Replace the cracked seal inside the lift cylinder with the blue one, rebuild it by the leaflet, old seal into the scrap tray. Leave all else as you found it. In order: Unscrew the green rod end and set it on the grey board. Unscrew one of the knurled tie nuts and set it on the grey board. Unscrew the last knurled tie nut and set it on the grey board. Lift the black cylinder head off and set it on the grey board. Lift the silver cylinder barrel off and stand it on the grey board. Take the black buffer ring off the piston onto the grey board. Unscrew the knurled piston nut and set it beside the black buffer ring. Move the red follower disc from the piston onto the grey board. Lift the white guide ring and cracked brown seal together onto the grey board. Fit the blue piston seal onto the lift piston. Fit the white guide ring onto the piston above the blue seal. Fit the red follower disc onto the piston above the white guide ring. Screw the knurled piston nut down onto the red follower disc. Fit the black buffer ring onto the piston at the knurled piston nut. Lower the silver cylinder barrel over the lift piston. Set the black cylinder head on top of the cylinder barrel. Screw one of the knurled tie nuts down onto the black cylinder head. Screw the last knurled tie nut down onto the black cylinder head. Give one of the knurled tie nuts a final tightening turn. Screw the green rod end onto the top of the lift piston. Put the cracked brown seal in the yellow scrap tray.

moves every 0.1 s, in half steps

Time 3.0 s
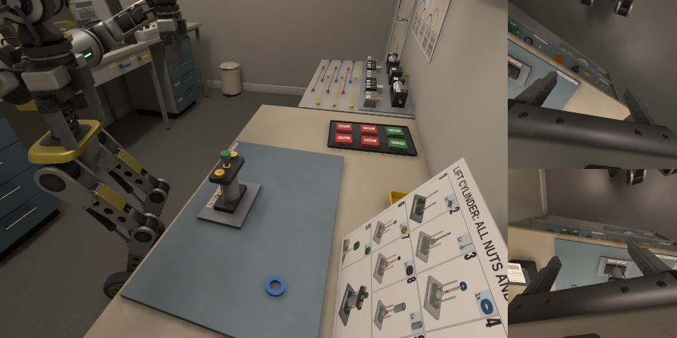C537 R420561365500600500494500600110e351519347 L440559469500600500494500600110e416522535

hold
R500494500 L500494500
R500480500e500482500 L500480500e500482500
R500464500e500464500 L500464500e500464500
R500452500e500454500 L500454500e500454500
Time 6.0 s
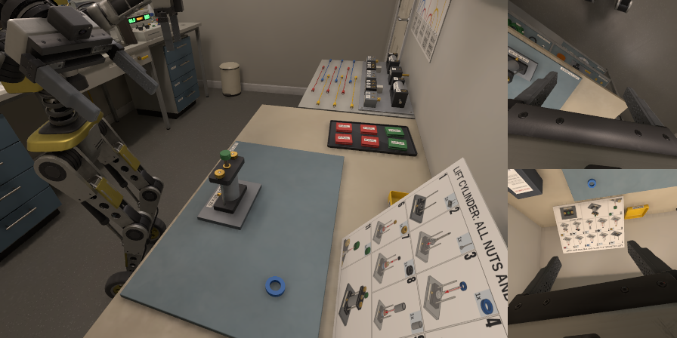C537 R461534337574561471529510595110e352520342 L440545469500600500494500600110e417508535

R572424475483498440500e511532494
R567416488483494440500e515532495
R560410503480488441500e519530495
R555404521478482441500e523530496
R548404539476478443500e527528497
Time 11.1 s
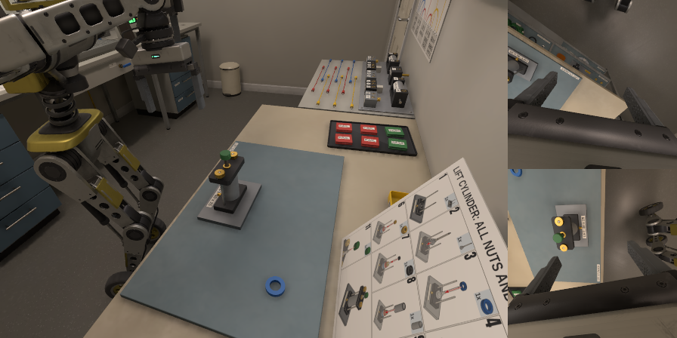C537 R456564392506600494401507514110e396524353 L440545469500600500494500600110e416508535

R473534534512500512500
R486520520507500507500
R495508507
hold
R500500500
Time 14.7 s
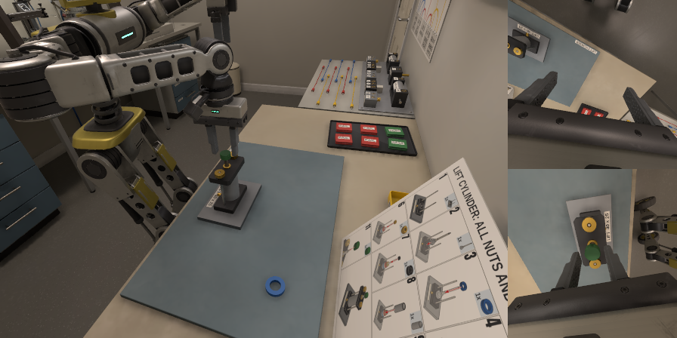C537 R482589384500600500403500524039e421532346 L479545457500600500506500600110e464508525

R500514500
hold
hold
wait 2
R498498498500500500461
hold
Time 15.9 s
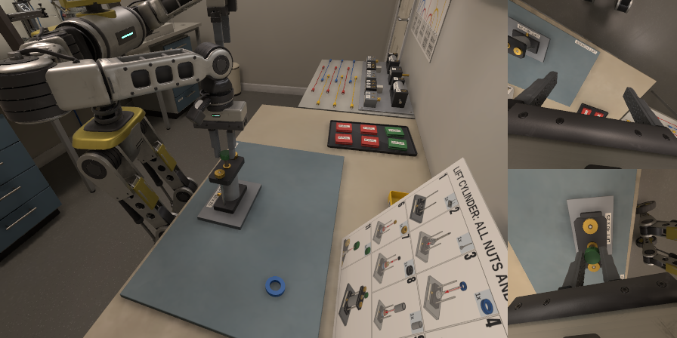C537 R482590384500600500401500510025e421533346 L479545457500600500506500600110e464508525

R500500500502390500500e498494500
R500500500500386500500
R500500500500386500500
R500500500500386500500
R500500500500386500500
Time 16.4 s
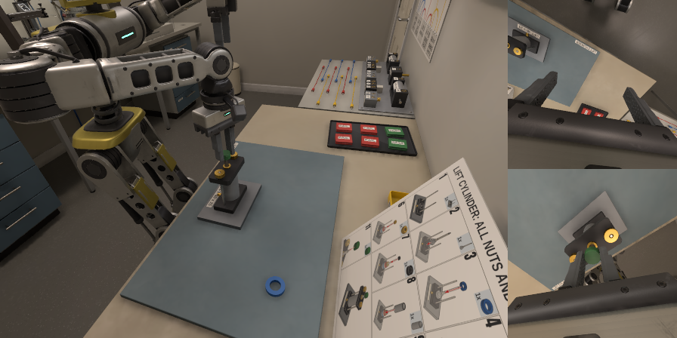C537 R482590384500600500440500420024e421533346 L479545457500600500506500600110e464508525

R500500500500386500500
R500500500500386500500
R500500500500386500500e498492500
R500500500500386500500
R500500500500386500500
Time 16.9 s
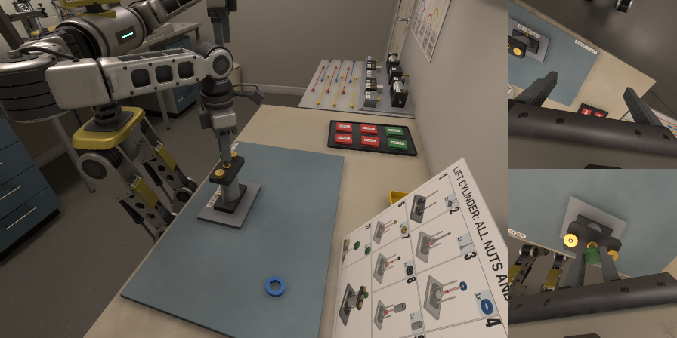C537 R482590384500600500530500404024e421532346 L479545457500600500506500600110e464508525

R500500500500386500500
R500500500500388500500
R500500498500388500500
R500500498500386500500
R500500500500386500500e498494500
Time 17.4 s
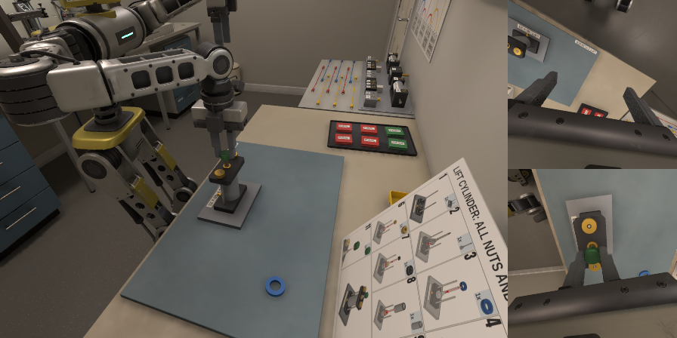C537 R482590384500600500599500488024e421534346 L479545457500600500506500600110e464508525

R500500500500386500500
R500500500500386500500
R500500498500386500500
R500500498500386500500
R500500500500388500500
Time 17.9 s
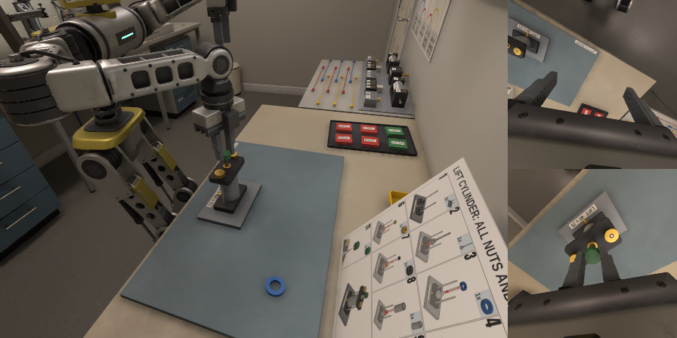C537 R482590384500600501560500580024e421534346 L479545457500600500506500600110e464508525

R500500500500388500500e500498500
R500500500500394500500
R500500500500432500500
R500500500498474500500
hold
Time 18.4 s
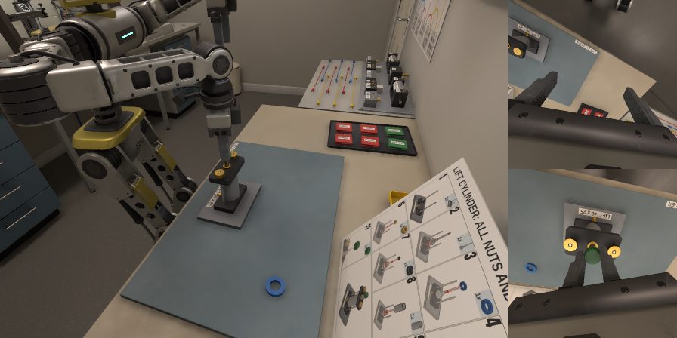C537 R482590384500600500492500600024e421534346 L479545457500600500506500600110e464508525

R500500500500500500500
hold
R500500500500500500514
hold
hold
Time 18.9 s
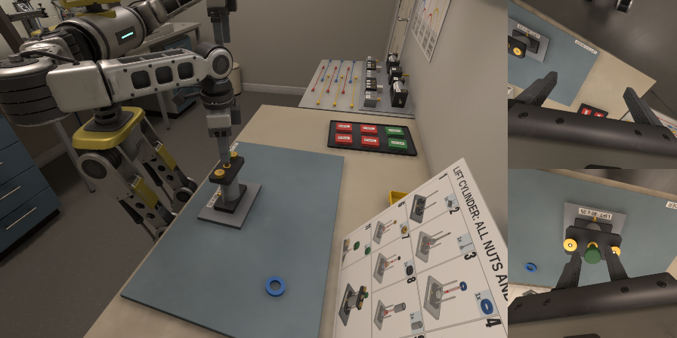C537 R482590384500600500492500600038e421534346 L479545457500600500506500600110e464508525

hold
R500500500500508500500
R500500500500546500500
R500500500500588500500
R500500500500610500500e498494500
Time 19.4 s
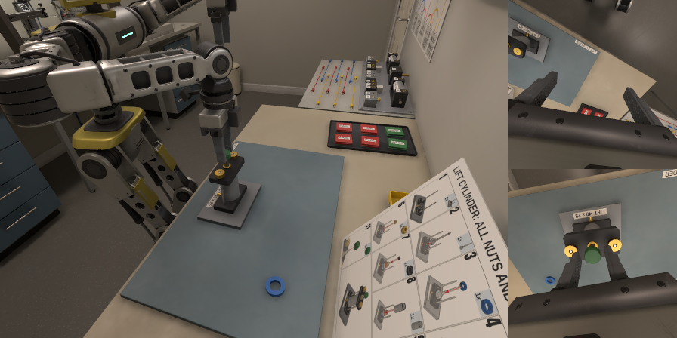C537 R482590384500600500535500594038e421534346 L479545457500600500506500600110e464508525

R500500500500612500500
R502498500500612500500
R500500500500614500500
R500500500500614500500
R500500500500612500500e500498500
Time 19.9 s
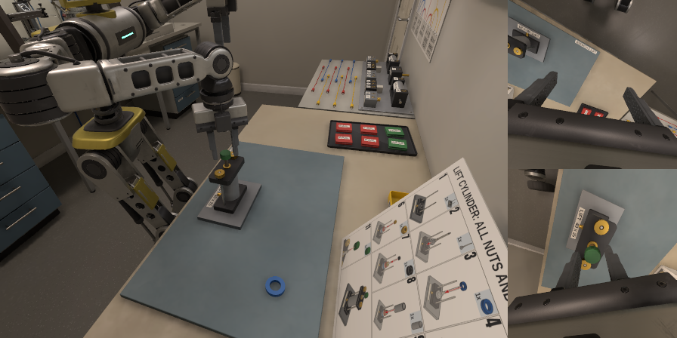C537 R482590384500600500596500527038e421534346 L479545457500600500506500600110e464508525

R500500500500612500500
R500500500500612500500
R500500500500614500500e498494500
R500500500500614500500
R500500500500612500500
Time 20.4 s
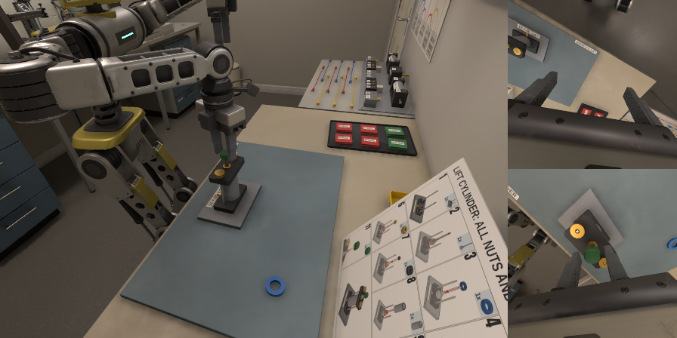C537 R482590384500600500572500431038e421533346 L479545457500600500506500600110e464508525

R500500500500612500500
R500500498500612500500
R500500500500612500500
R500500500500614500500e498492500
R500500500500614500500
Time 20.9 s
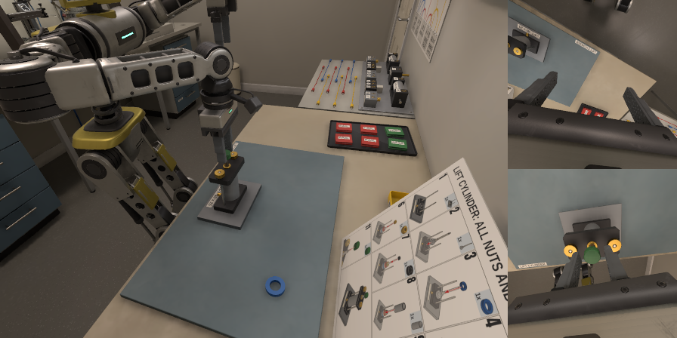C537 R482590384500600500466500406038e421533346 L479545457500600500506500600110e464508525

R500500500500612500500
R500500500500612500500
R500500500500612500500
R500500500500612500500
R500500500500614502500
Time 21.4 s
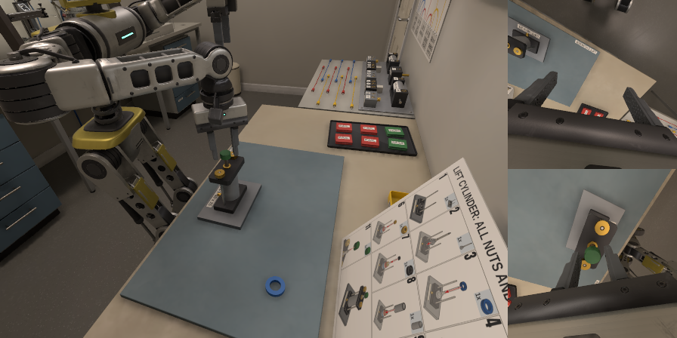C537 R482590384500600500404501471038e421533346 L479545457500600500506500600110e464508525

R500500500500606502500e500496500
R500500500500570500500
R500500500500530500462
R500500500500508500500
hold
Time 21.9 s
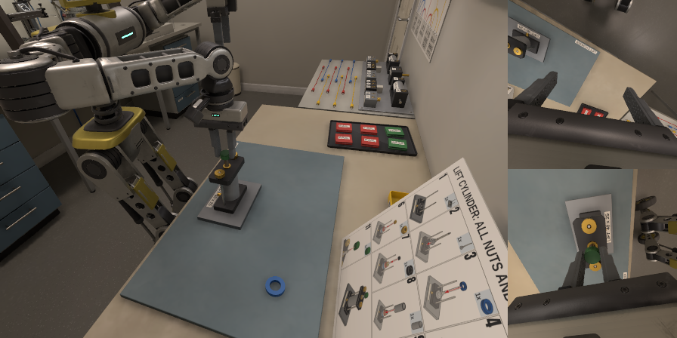C537 R482590384500600500403500524025e421533346 L479545457500600500506500600110e464508525

R500500500
R500500500500492500500
R500500500500452500500
R500500500500410500500
R500500500500392500500
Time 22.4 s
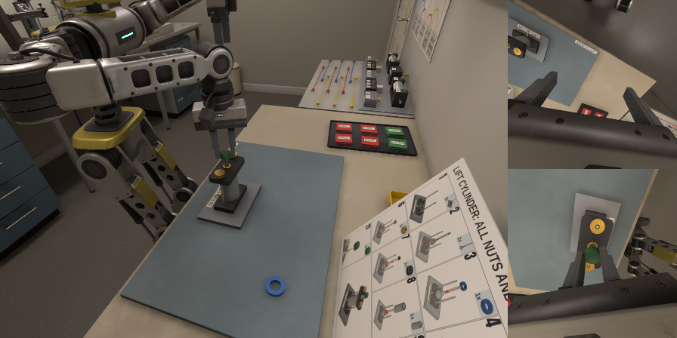C537 R482590384500600500400500490025e421533346 L479545457500600500506500600110e464508525

R500500500500388500500e498494500
R500500500500386500500
R500500500500386500500
R500500500500386500500
R500500500500386500500
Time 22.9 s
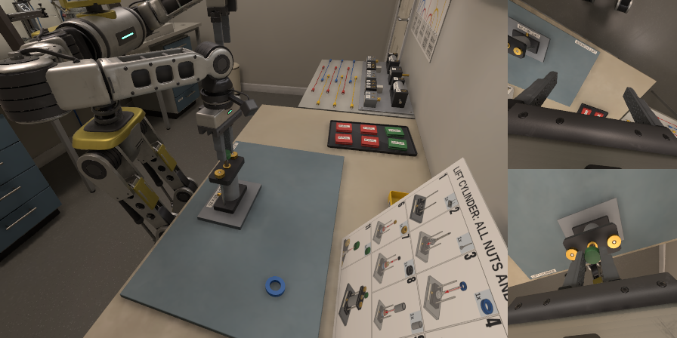C537 R482590384500600500468500405025e421533346 L479545457500600500506500600110e464508525

R498500500500388500500
R498500500500388500500e500498500
R500500500500386500500
R500500500500386500500
R500500500500386500500
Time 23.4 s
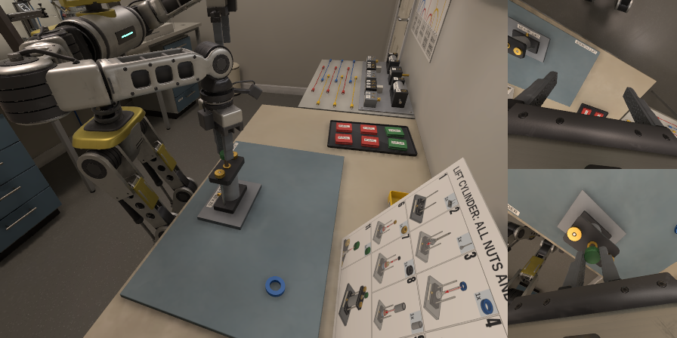C537 R482590384500600500558500418025e421533346 L479545457500600500506500600110e464508525

R500500500500386500500e498496500
R500500500500386500500
R500500500500386500500
R500500498500386500500
R500500498500388500500
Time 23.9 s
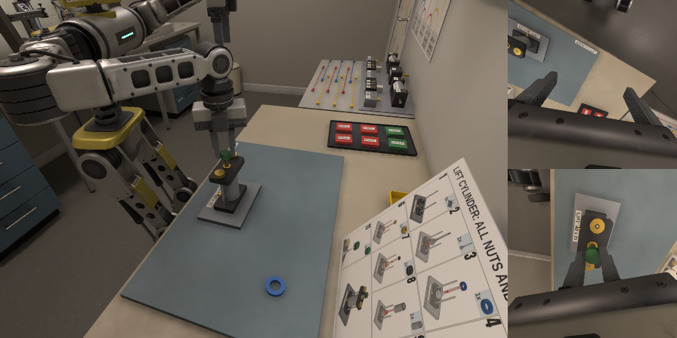C537 R482590384500600500600500509025e421533346 L479545457500600500506500600110e464508525

R500500500500388500500e500498500
R500500500500386500500
R500500500500386500500
R500500500500386500500
R500500500500386500500e498496500
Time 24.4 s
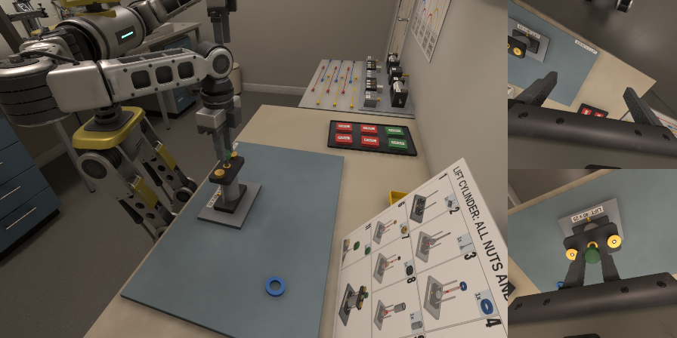C537 R482590384500600500542500591025e421534346 L479545457500600500506500600110e464508525

R500500500500394500500
R500500500500434500500
R500500500500476500500
hold
hold
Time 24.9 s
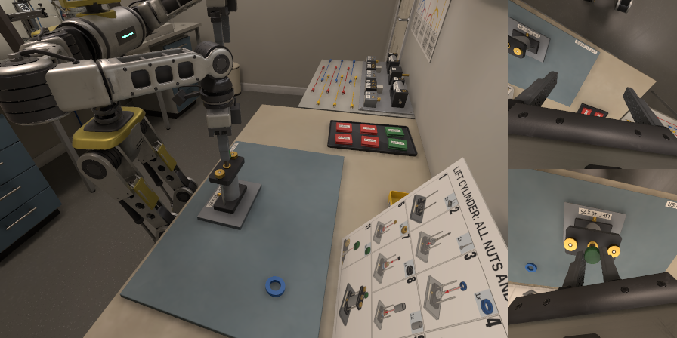C537 R482590384500600500493500600025e421533346 L479545457500600500506500600110e464508525

R500500500500500500514
hold
hold
hold
R500500500500508500500
R500500500500546500500
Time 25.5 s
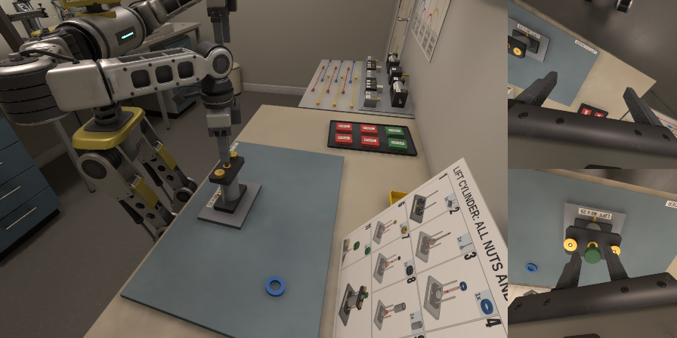C537 R482590384500600500493500600039e421533346 L479545457500600500506500600110e464508525

R500500500500588500500
R500500500500608500500
R500500500500612500500e498494500
R500500500500612500500
R500500500500612500500
